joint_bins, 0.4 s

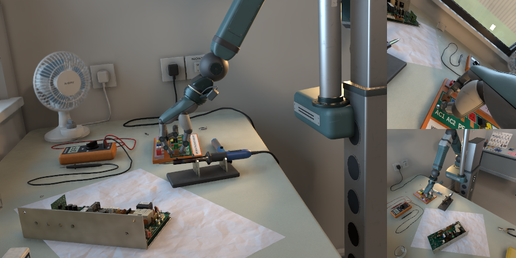R joints -88 31 116 -5 10, 54 552 27, -10 4 -99, 16 99 2, 9, tips 16 30 124, 17 62 125, 7 45 63. Torso joints 491. Base. Camera -1140 653 417, 95 -12 -27, -15 -98 -9

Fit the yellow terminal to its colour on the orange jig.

129 119 127 138 127 26 128 128 128 127 130 129 128 126 134 128 128 128 128
